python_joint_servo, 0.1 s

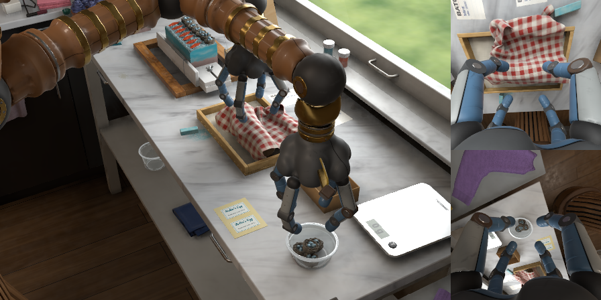R joints -28 95 91 112 87 87 -16, 591 -468 203, 0 0 -100, -39 92 0, 68, tips 0 -44 179, 44 0 179, 0 43 179, -44 0 179. L joints 24 88 -97 89 -92 83 18, 722 27 115, 0 0 -100, 68 -73 1, 100, tips 0 60 179, 60 0 179, 0 -59 179, -59 0 179. Torso joints 394. Base. Camera 134 -1141 965, 32 73 -61, 90 -43 -4
right.servo_j([-0.496, 1.654, 1.593, 1.949, 1.510, 1.523, -0.284])
right.gripper.move(0.068)
right.move_thumb(0.000, -0.044, 0.179)
right.move_index(0.044, 0.000, 0.179)
right.move_middle(0.000, 0.043, 0.179)
right.move_ring(-0.044, 0.000, 0.179)
left.servo_j([0.415, 1.540, -1.691, 1.552, -1.607, 1.443, 0.318])
left.gripper.move(0.100)
left.move_thumb(0.000, 0.060, 0.179)
left.move_index(0.060, 0.000, 0.179)
left.move_middle(0.000, -0.059, 0.179)
left.move_ring(-0.059, 0.000, 0.179)
torso.move(0.394)
base.move(0.000, 0.000, 0.000)

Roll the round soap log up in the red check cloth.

right.gripper.move(0.067)
right.move_middle(0.000, 0.044, 0.179)
right.move_ring(-0.043, 0.000, 0.179)
left.servo_j([0.414, 1.534, -1.697, 1.552, -1.614, 1.437, 0.320])
left.gripper.move(0.099)
left.move_index(0.059, 0.000, 0.179)
left.move_ring(-0.059, -0.001, 0.179)
